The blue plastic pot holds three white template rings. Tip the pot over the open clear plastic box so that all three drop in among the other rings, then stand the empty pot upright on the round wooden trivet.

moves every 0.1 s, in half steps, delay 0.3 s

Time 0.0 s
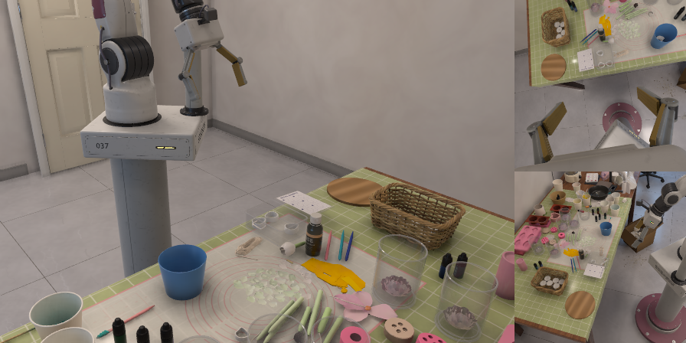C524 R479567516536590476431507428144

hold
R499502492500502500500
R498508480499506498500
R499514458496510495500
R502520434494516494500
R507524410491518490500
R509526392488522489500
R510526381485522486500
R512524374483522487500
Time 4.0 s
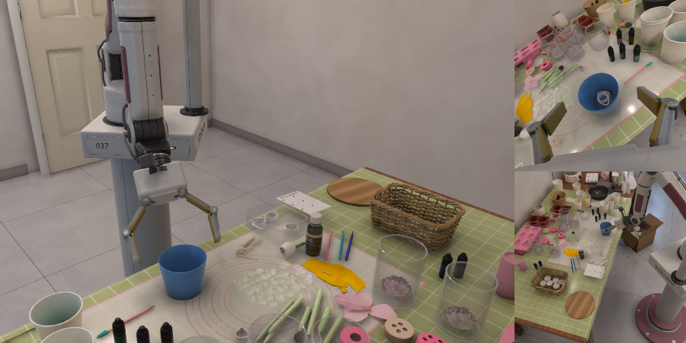C524 R465623427533564430406513467144

hold
hold
R499500498500500500469
hold
hold
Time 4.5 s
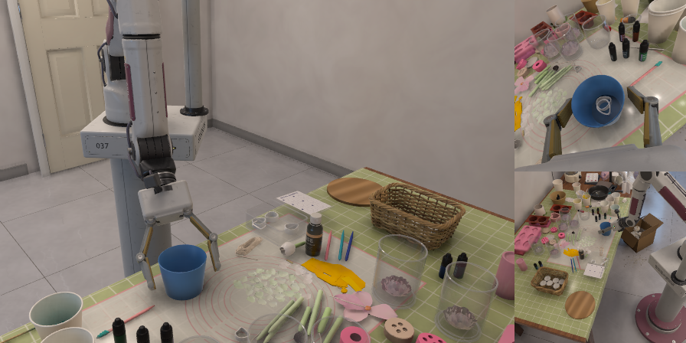C524 R468630420533564430406512467113

hold
R500500500
R500500500500500500494
hold
hold
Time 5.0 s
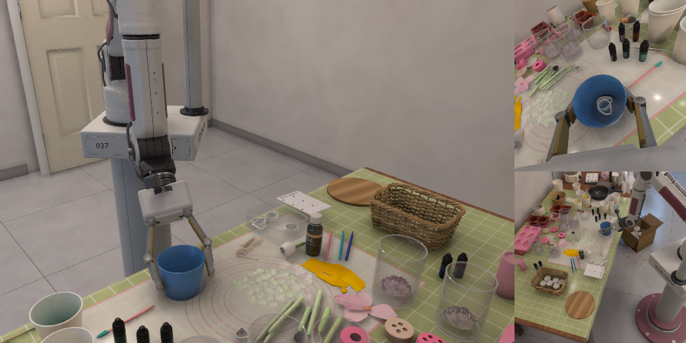C524 R468630419533564430406512467086

R501492502
R503482503
R506460506
R512438511500498500500
R524412524500494500500
R540400540500488500500
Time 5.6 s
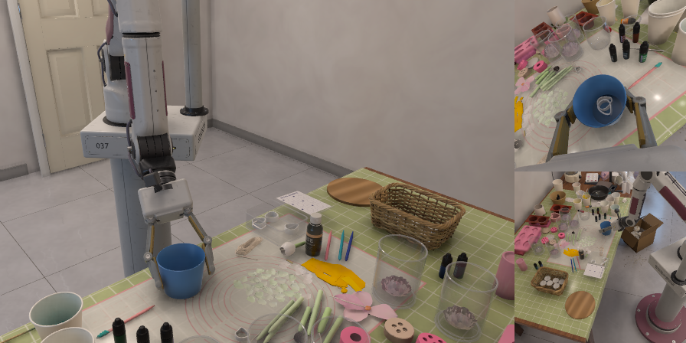C524 R469629420533564430406512467086

R563412564500484500500
R579436584500478500500
R594466596500474500500
R600484602500472500500
R605496603500470500500
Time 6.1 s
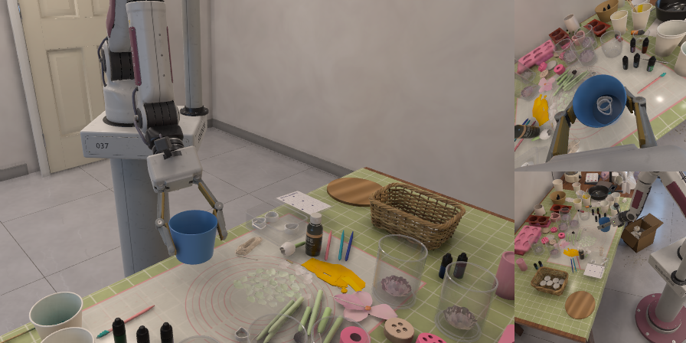C524 R476612427537564432409512461086

R608498602501472497500
R605500592508486485500
R598500584517502474500
R589500574526516462500
R584498565530526457500
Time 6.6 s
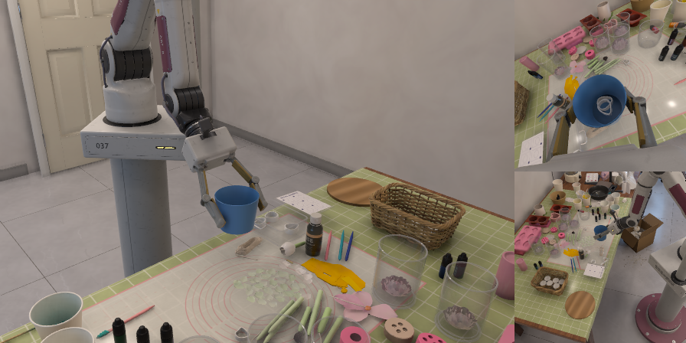C524 R496609447549564440417512445086

R580498560533530454500
R579500557533532454500
R579500557535532453500
R578500555535532453500
R576498553536530455500
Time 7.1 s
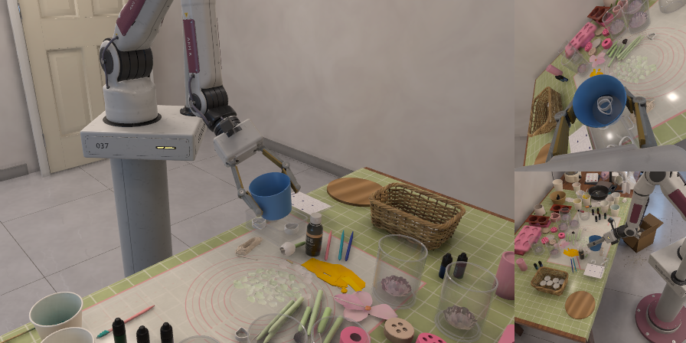C524 R514609461557560444418543461086

R570500553533526460500
R561498546526518469500
R550500538519510479500
R531500526
R515500514504500494500
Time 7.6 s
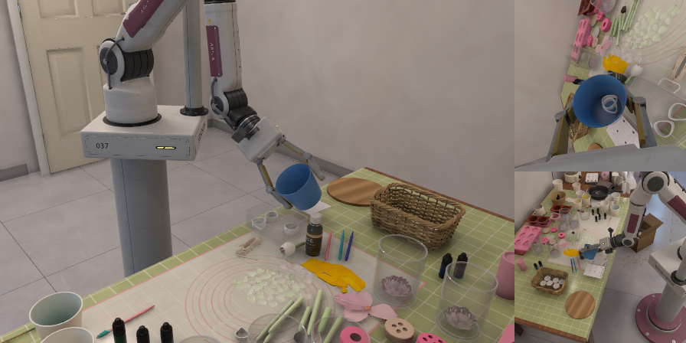C524 R529609472563554445431572492086

hold
hold
hold
R500500500503502497500
R500500500506506494500
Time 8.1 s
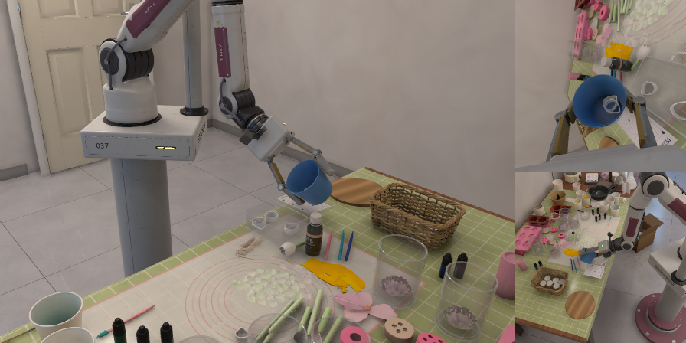C524 R534609476566553446436577498086

R500500500512512486500
R499502498519518479500
R499504498525522473500
R501504497528524470500
R501504497530524469500
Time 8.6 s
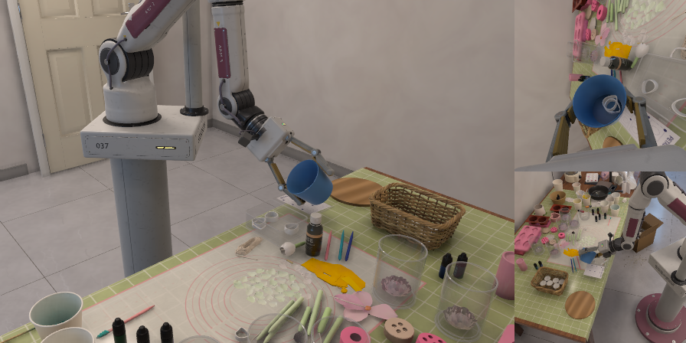C524 R534609476566552446440580503086

R500506500529524467500
R500508500529524467500
R500508500529524467500
R500508500529524467500
R500506500529524467500
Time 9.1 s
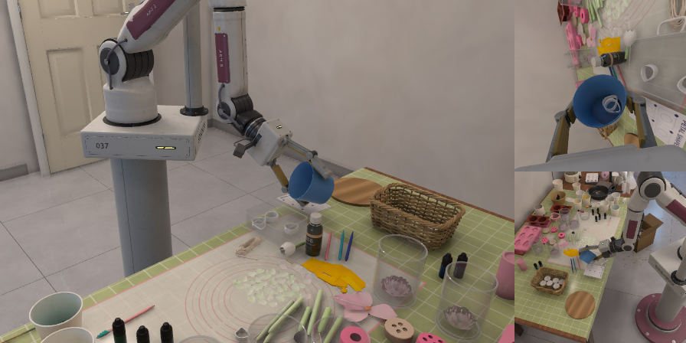C524 R534610475568549445460587528086

R498508501529522467500
R497506499531522467500
R495506497531522467500
R492506496531522467500
R490506495531520467500
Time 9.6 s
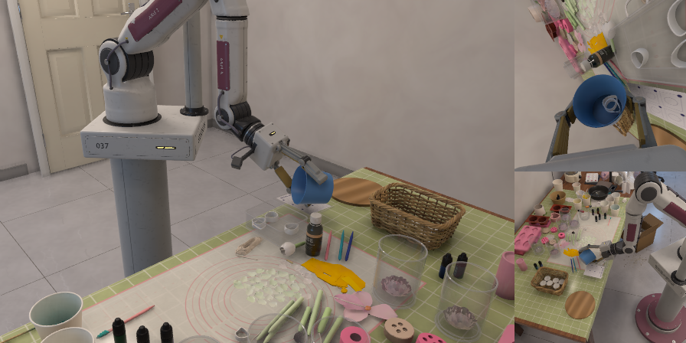C524 R534611476569545443486585551086

R490506495531520467500
R488508495531520467500
R488508495531520467500
R486508496531520467500
R486506496531520467500
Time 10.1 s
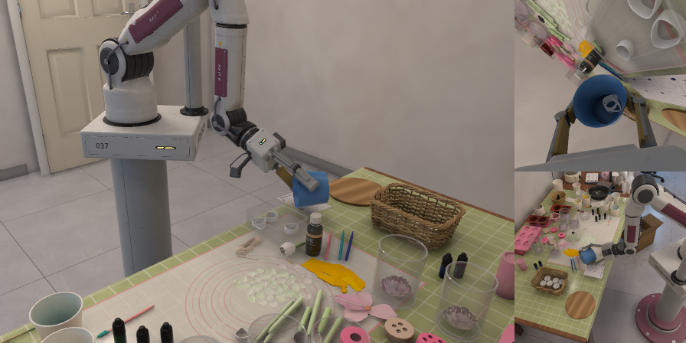C524 R532613475571541443514572568086

R487506498530518469500
R489504497528516470500
R491502499524514476500
R494500500517510482500
R498500501509506489500
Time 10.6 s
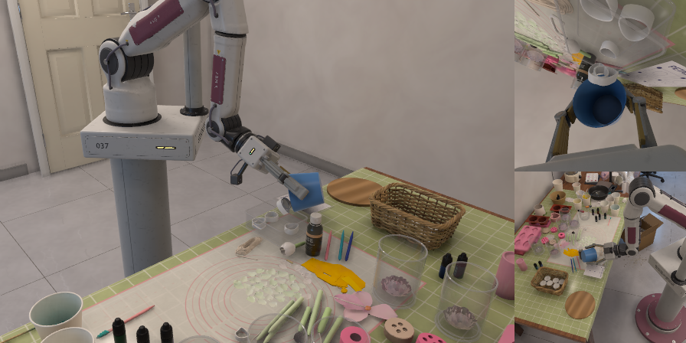C524 R530614474572538442538550578086

R500500500504502494500
hold
hold
R500500500
hold
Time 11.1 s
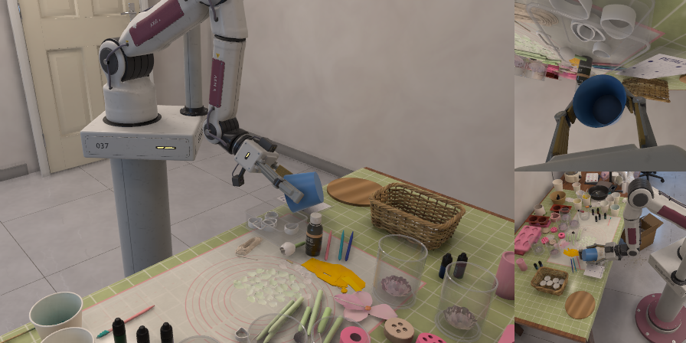C524 R529614474572536441547538580086

R504496505498498501500
R513488515495494504500
R526480529487486511500
R536476541476476523500
R541478548464468532500
R544480551456462539500
R544488551453458544500
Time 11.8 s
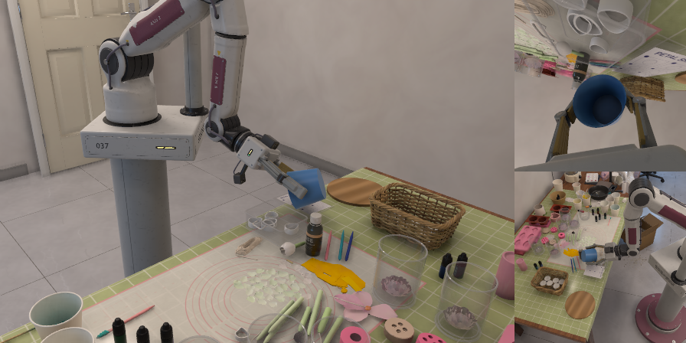C524 R531612477574536443542542581086

R544492551454456546500
R543496549454454546500
R543498549454452546500
R543502549454450546500
R541502550455450544500
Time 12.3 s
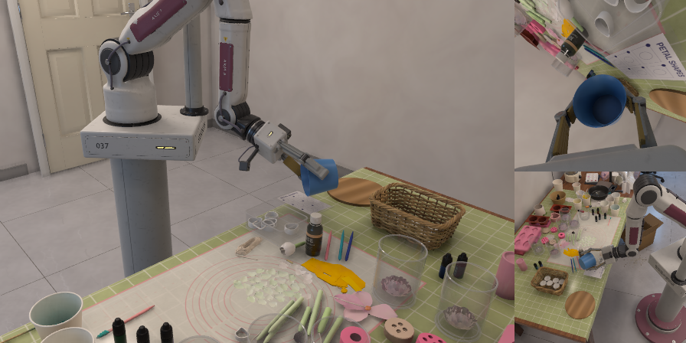C524 R540609486577541452505572570086

R541504550455448544500
R541502548457448541500
R541502548456446539500
R541502550455444537500
R541502550454444534500
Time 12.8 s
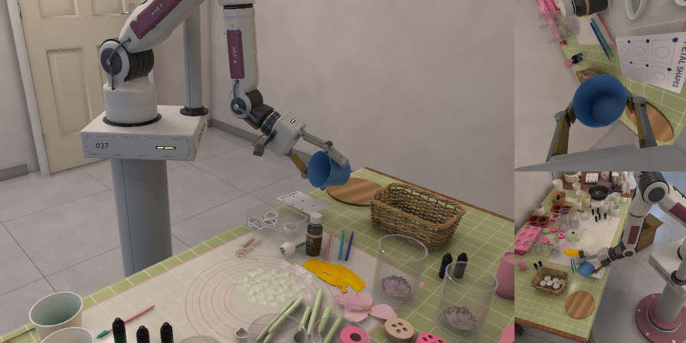C524 R548610496577552463461584538086

R541502550452442532500
R541502550450442529500
R541500548451442524500
R543502549450442520500
R543502549449442517500
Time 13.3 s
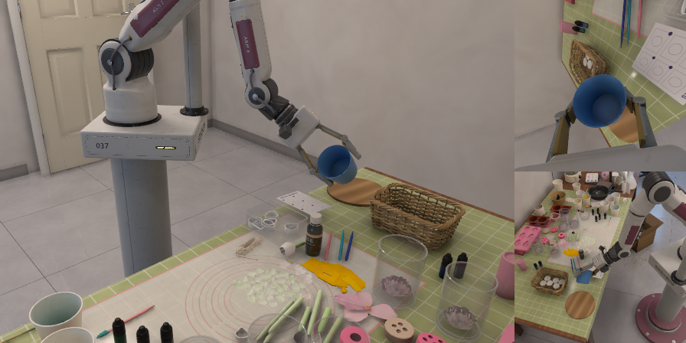C524 R556610505575561473436577496086

R544504551446440515500
R544504551445442513500
R543508549445442511500
R543514549445442511500
R540528546446444509500
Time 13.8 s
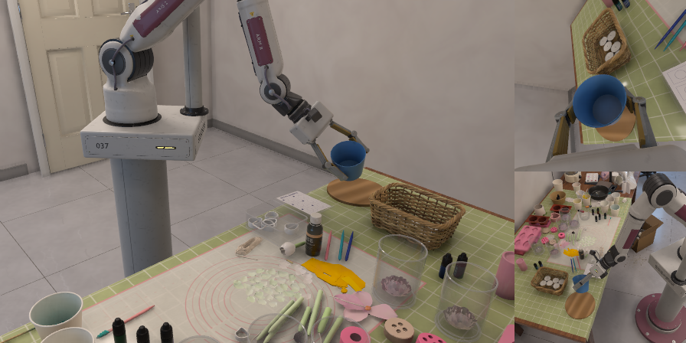C524 R565611516575564482440554441086

R537548545448446508500
R531566536458456507500
R524574528474472504500
R514570517488486502500
R507558508
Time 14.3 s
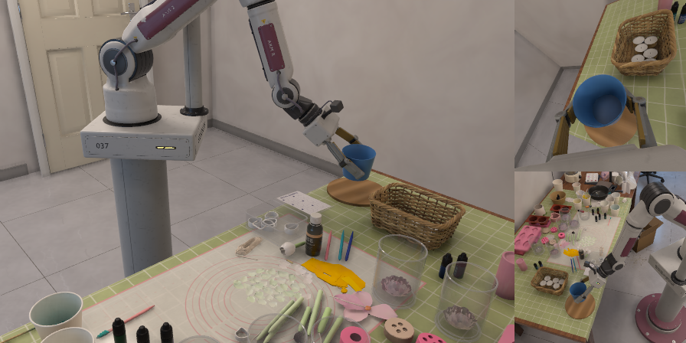C524 R573615524576564487464524410086

R501538502
R500520500
hold
R500502500
R500502500500500500500
